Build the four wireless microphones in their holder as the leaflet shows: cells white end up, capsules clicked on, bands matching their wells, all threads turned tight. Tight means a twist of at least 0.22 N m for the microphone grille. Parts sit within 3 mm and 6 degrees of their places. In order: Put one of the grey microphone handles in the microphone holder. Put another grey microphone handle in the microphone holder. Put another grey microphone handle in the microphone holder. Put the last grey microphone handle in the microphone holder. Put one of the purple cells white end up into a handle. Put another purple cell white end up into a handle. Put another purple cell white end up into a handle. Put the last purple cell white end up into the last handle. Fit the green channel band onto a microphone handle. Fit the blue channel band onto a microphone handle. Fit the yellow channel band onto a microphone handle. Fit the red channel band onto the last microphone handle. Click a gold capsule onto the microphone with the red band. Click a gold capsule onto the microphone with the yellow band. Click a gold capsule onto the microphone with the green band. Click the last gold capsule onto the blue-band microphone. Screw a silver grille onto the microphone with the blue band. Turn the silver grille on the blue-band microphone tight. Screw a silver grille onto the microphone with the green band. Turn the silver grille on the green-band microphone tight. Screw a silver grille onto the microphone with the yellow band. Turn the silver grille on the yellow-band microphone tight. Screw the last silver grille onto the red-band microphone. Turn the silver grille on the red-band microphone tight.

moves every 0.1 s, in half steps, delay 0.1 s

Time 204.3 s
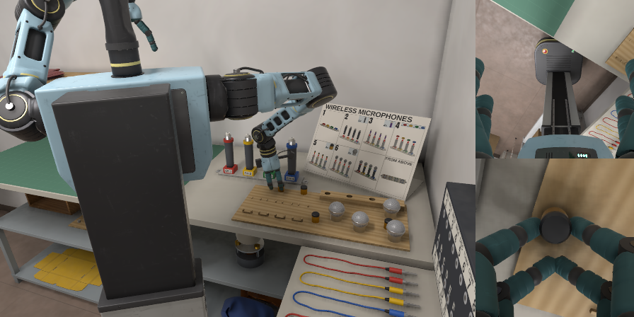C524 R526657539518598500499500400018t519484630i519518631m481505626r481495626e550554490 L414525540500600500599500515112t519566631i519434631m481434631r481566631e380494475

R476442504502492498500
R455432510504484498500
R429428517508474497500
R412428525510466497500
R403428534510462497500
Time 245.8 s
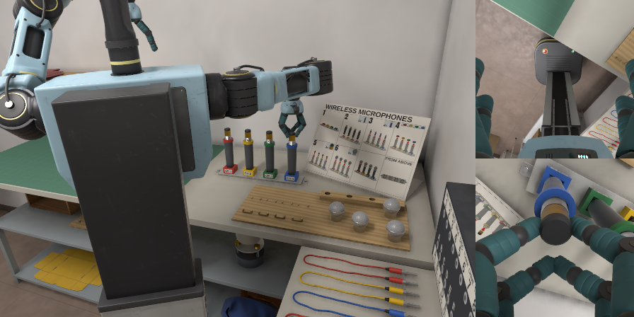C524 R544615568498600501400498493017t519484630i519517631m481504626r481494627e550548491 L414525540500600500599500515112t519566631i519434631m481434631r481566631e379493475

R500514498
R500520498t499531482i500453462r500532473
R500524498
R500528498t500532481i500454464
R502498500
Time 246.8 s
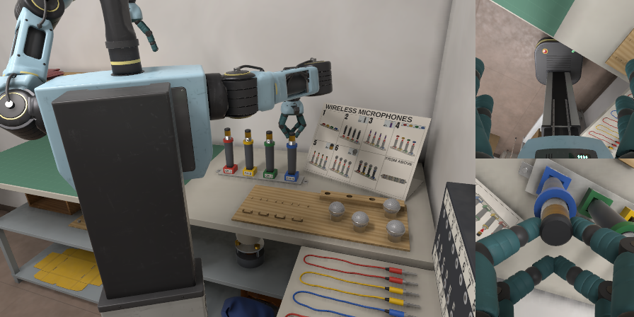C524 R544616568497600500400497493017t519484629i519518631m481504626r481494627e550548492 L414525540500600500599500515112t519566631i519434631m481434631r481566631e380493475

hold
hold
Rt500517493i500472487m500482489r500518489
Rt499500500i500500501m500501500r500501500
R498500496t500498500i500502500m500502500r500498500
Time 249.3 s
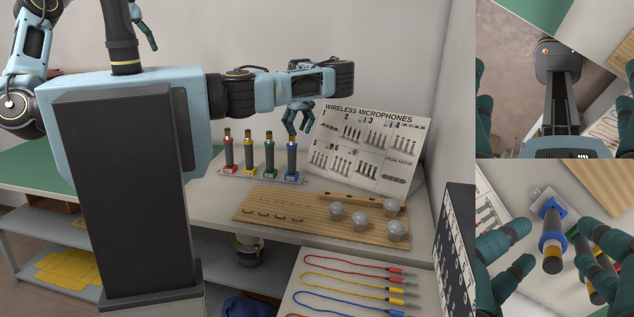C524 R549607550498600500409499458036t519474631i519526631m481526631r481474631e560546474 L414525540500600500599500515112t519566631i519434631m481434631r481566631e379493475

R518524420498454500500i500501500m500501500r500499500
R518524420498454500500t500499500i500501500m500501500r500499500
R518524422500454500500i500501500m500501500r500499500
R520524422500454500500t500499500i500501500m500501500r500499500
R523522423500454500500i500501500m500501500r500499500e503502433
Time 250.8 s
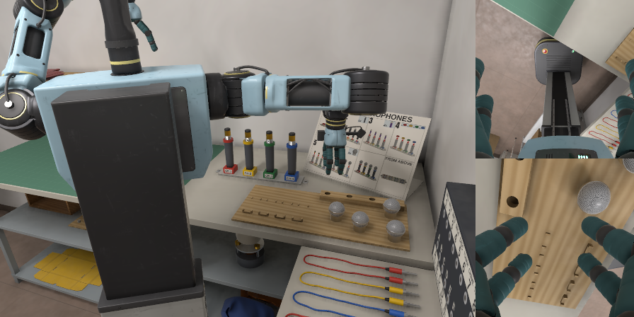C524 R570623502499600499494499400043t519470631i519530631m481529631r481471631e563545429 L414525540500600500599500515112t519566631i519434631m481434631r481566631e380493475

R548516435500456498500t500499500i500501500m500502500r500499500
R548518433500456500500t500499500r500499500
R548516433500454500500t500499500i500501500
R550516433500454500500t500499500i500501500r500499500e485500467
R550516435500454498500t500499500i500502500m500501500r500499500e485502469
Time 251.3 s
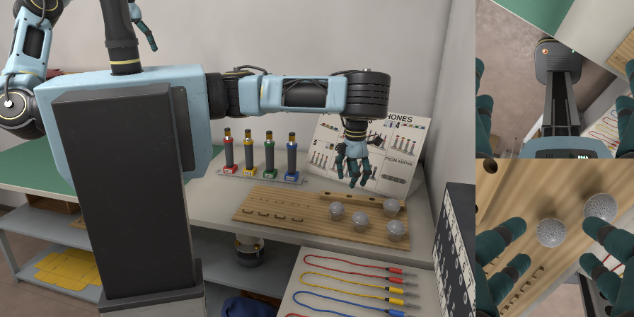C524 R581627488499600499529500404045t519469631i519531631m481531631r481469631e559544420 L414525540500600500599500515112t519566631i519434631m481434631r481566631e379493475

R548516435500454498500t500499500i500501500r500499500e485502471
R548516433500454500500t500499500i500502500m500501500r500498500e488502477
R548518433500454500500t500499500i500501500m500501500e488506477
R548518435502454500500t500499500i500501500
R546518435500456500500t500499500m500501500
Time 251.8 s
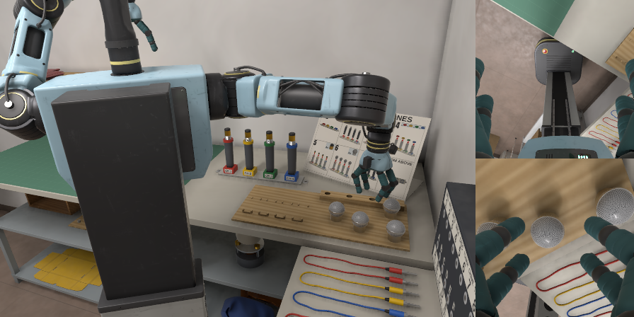C524 R592631473499600499561500421048t519468631i519532631m481532631r481468631e556545414 L414525540500600500599500515112t519566631i519434631m481434631r481566631e380493475

R544520439500458498500t500499500i500501500m500501500r500499500
R541524444500460498500
R534530452500468498500m500501500
R523534468500478500500
R512528481500486500500
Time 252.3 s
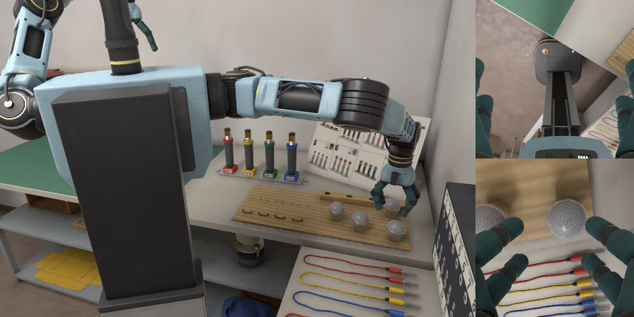C524 R602637460499600500583500444050t519467631i519533631m481533631r481467631e555547412 L414525540500600500599500515112t519566631i519434631m481434631r481566631e380493475

hold
R500504496
hold
hold
R498512500502500498500e502514504
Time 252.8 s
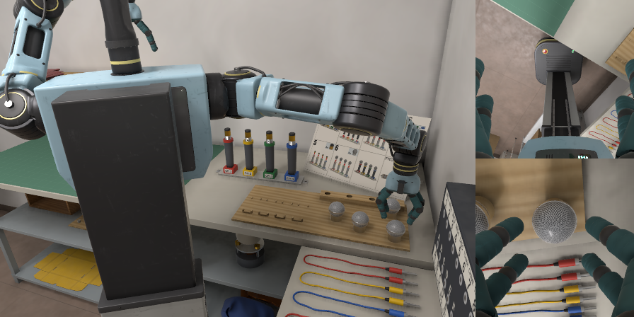C524 R604641458499600499586500449050t519467631i519533631m481533631r481467631e555548412 L414525540500600500599500515112t519566631i519434631m481434631r481566631e380493475

R500526500e503520506
R500540500e505524512
R500546500e503524512
R498544500
R498536498
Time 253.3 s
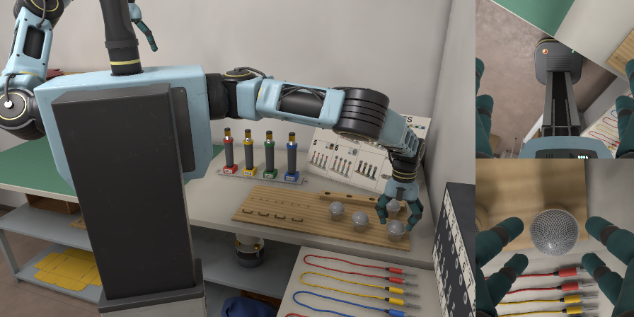C524 R605647459500600500586500449050t519467631i519533631m481533631r481467631e556552414 L414525540500600500599500515112t519566631i519434631m481434631r481566631e380493475

R498522498
R498510496
R498502498
R498500498
hold
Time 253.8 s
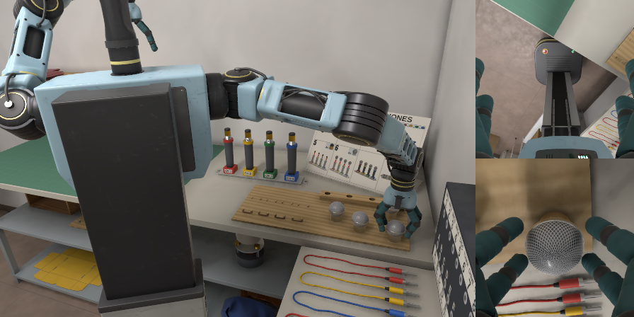C524 R604652459500600500586500449050t519467631i519533631m481533631r481467631e557555416 L414525540500600500599500515112t519566631i519434631m481434631r481566631e380493475

Rt500512500i500488500m500488500r500512500
hold
Rt500511500i500489500m500489500r500511500
Rt500502499i500495499m500495499r500505499
Rt500506497i500488496m500488496r500511496
Rt500510496i500481494m500482494r500518494
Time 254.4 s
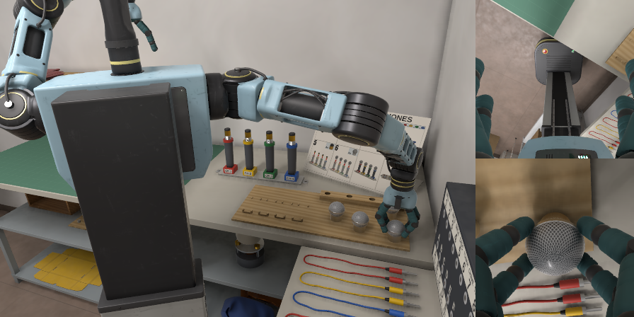C524 R604652459500600500586500449034t519476632i519526632m481526632r481474631e557555416 L414525540500600500599500515112t519566631i519434631m481434631r481566631e380493475

R498488498i500483494
R496472500
R491454511500494498500
R481442530500484498500
R471440549500474500500e502474500
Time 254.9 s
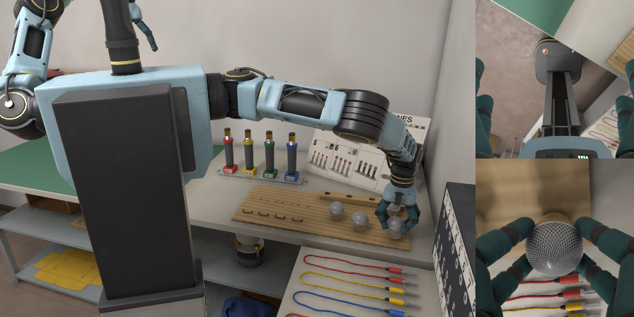C524 R604648459501600500587500450032t519476630i519524631m481524631r481475631e556552415 L414525540500600500599500515112t519566631i519434631m481434631r481566631e380493475

R462446564500466502500e507482509
R455454573500462502500e507488513
R452458579500458500500e512490521
R452458581500458500500e515488527
R450460583500456502500e517492534
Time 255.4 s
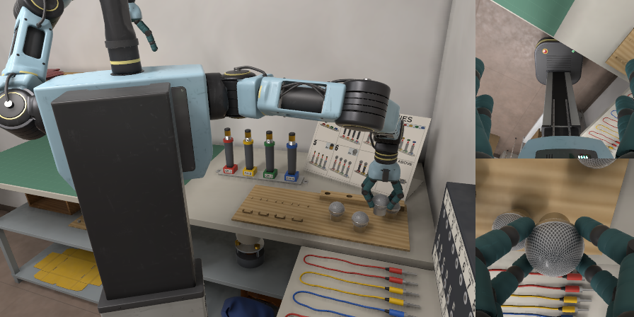C524 R596637474501600500596499473032t519476630i519524631m481524631r481475631e557547416 L414525540500600500599500515112t519566631i519434631m481434631r481566631e380493475

R450460583500456502500e518496538
R448462583502456502500e518500542
R450462583502456500500e518500544
R450460583502456500500e517504549
R450460583500456500500
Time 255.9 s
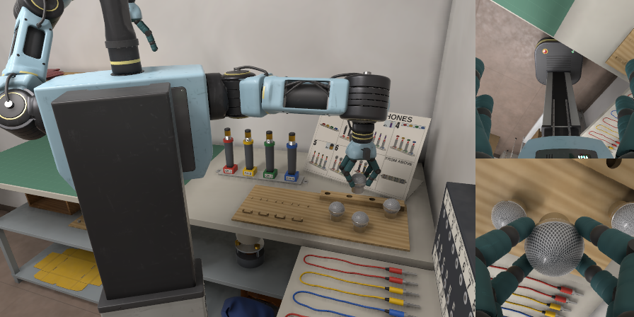C524 R585628493500600500600500507032t519476630i519524631m481524631r481475631e561546424 L414525540500600500599500515112t519566631i519434631m481434631r481566631e380493475

R448460583500456500500
R448460583500456500500
R448460583500456500500
R450460583500456502500
R450460583502456502500
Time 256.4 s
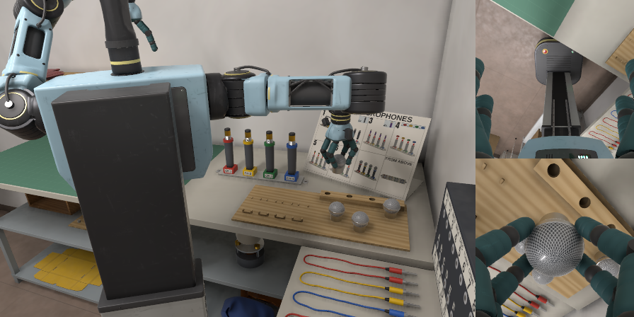C524 R574620512500600500591500541032t519476630i519524631m481524631r481475631e565546438 L414525540500600500599500515112t519566631i519434631m481434631r481566631e380493475

R450460583502456500500
R450460583502456500500
R448460583500456500500
R448460583500456500500
R448460583502456500500
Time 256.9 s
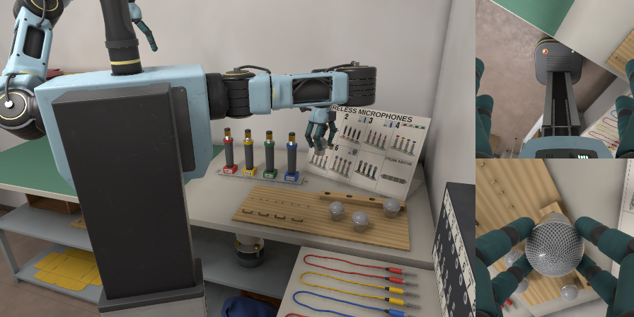C524 R563611531500600500572500569032t519476630i519524631m481524631r481475631e565546455 L414525540500600500599500515112t519566631i519434631m481434631r481566631e379493475

R450460583502456500500
R450460581502456500500
R450462579502456500500
R453466575502460500500e466488582 Le502504504
R457472571502462500500
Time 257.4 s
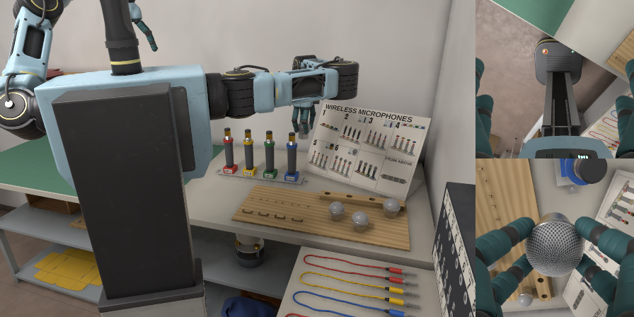C524 R552603550499600500544500590032t519476630i519524631m481524631r481475631e560546474 L414525540500600500599500515112t519566631i519434631m481434631r481566631e379493475

R463482558502470498500
R474498541502478498500
R484506522502488500500
R493506507502494500500
hold
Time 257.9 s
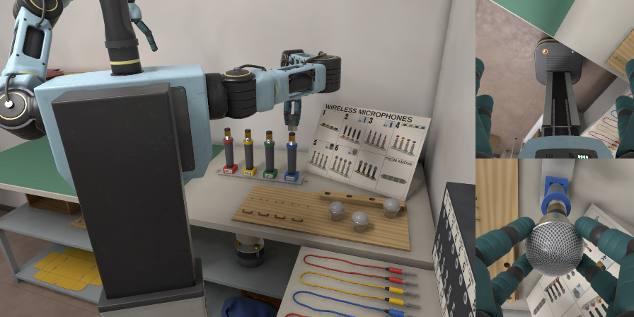C524 R544600563499600500524500597032t519476630i519524631m481524631r481475631e554544486 L414525540500600500599500515112t519566631i519434631m481434631r481566631e379493475

hold
hold
hold
R498500498
R498502498
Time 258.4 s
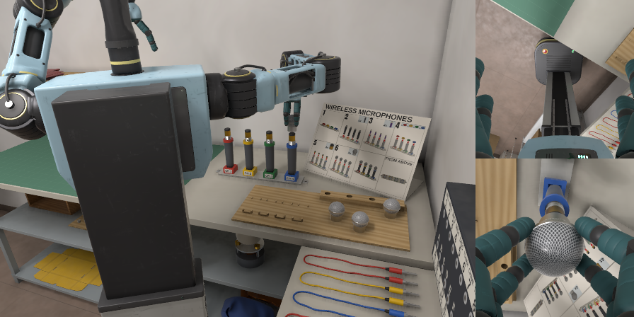C524 R544601563499600501523499597032t519476630i519524631m481524631r481475631e554544486 L414525540500600500599500515112t519566631i519434631m481434631r481566631e379493475

R498506498500500498500
R498508498
R498510498
R498510498
R498508496
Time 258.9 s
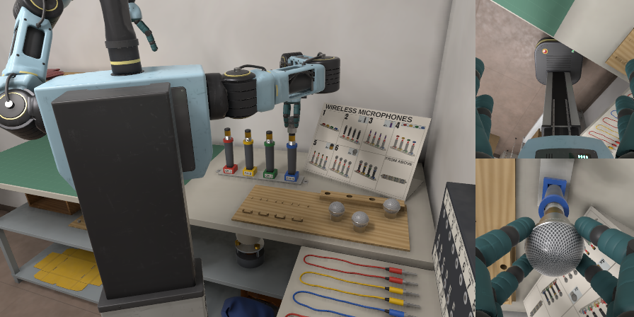C524 R544603563500600500523500597032t519476630i519524631m481524631r481475631e554545487 L414525540500600500599500515112t519566631i519434631m481434631r481566631e379493475

R498508496
R498508496
R496510496
R494508497502498498500
R494508497502498496500
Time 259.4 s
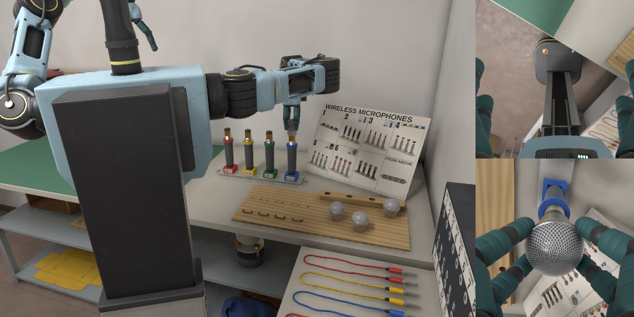C524 R544605563500600500523499597032t519476630i519524631m481524631r481475631e554546487 L414525540500600500599500515112t519566631i519434631m481434631r481566631e379493475

R495508494502500496500
R495508494502500496500
R493508495502500496500
R494508497502500496500t500508498i501484495m501484494r501518494
R493508495502500496500
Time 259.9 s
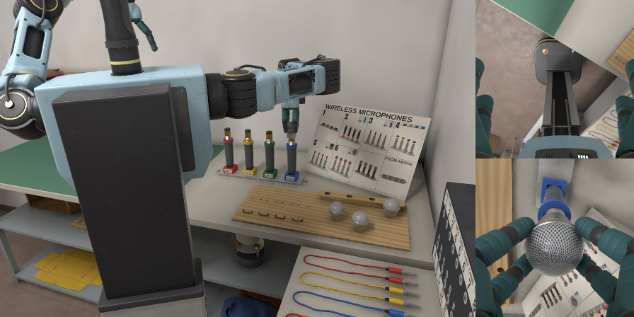C524 R543608563503600502522498597032t519476630i519524631m481524631r481475631e554546486 L414525540500600500599500515112t519566631i519434631m481434631r481566631e379493475

R493508495502500496500
R495508494
R498510496
R498508496
R498508498
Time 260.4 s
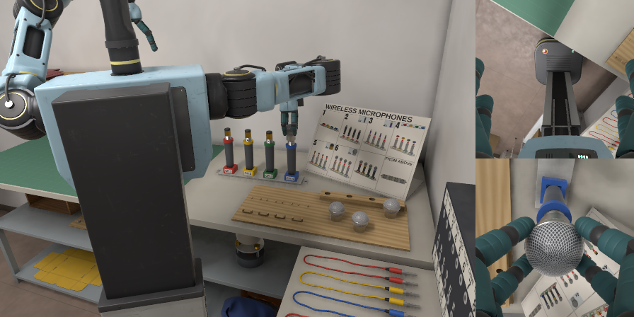C524 R542610562506600502522496597032t519476630i519524631m481524630r481475631e554547486 L414525540500600500599500515112t519566631i519434631m481434631r481566631e379493475

R500506498
R502504500500500504500
R504504500499500506500
R506506501497500508500
R504506502497500506500
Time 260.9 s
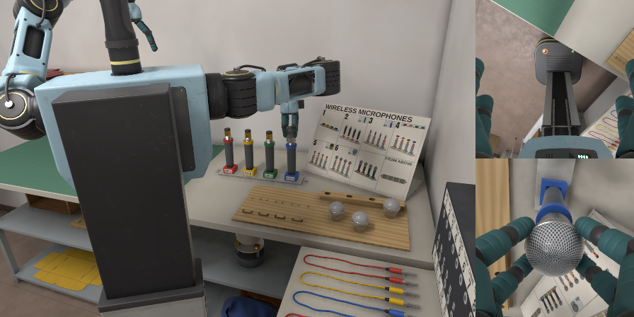C524 R543612563504600502523497597032t519476630i519524631m481524630r481475631e554547486 L414525540500600500599500515112t519566631i519434631m481434631r481566631e379493475

R504506500498500504500
R500506498498500502500
R500504496
R498502498
hold
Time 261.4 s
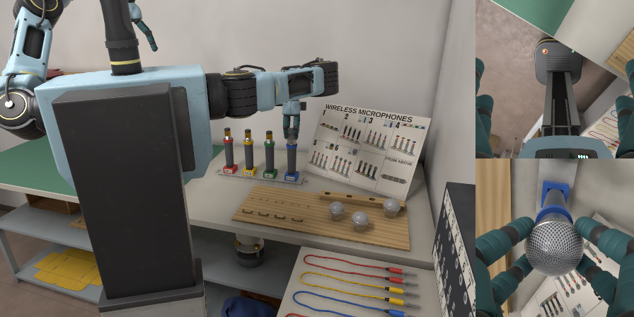C524 R544614563500600500523500597032t519476630i519524631m481524630r481475631e553548487 L414525540500600500599500515112t519566631i519434631m481434631r481566631e379493475

hold
R500500496
hold
Rt499508498i501484495m501484495r501518494
hold
R498500498500524500500t499509498i501483494m501483494r501519493
R498500498500566500500i501482494m501483494r501520493
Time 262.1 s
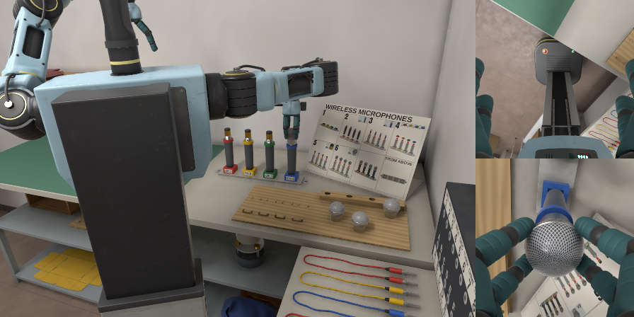C524 R544614563500600500523500597032t519476630i519524631m481524630r481475631e553548487 L414525540500600500599500515112t519566631i519434631m481434631r481566631e379493475

R498500498500602500500i501483494m501483494r501519493
R500500496500620500500i501483495m501483495r501519494
R500500496500626500500i501483495m501483495r501519494
R500500496500626500500i501483495m501483495r501519494e498498504
R498500498500626500500i501483494m501483494r501519493
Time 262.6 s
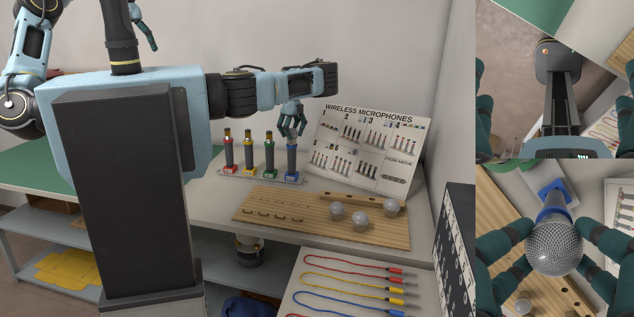C524 R544614563500600500586500551032t518476630i519524631m481524630r481475630e553548488 L414525540500600500599500515112t519566631i519434631m481434631r481566631e379493475

R498500498500626500500i501483494m501483494r501519493
R498500496500628500500i501483494m501483494r501519493
R498500496500628500500
R498500496500626498500
R498500498500626498500e497498506
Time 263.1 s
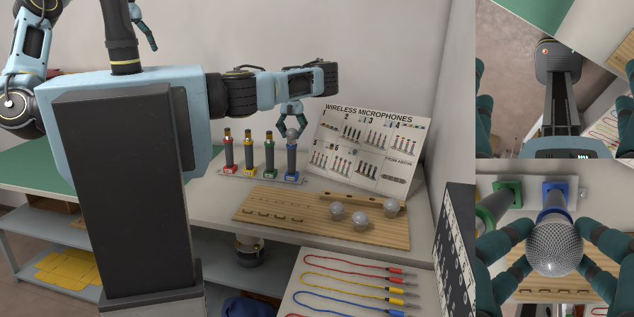C524 R544614563500600500590500456032t518476630i519524630m481524630r481475630e553548487 L414525540500600500599500515112t519566631i519434631m481434631r481566631e379493475

R498500498500626500500
R498500498500626500500
R498500498500626500500
R498500498500626500500
R498500498500628500500
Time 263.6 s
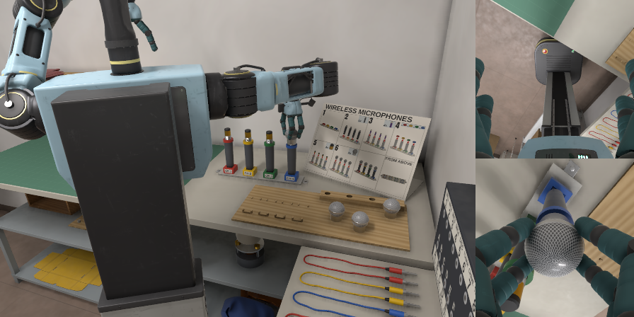C524 R544614563500600500514500401032t518476630i519524630m481524630r481475630e553548487 L414525540500600500599500515112t519566631i519434631m481434631r481566631e379493475

R498500498500628500500e498498502
R498500498500626500500
R498500498500626500500
R498500498500626500500
R498500498500626500500
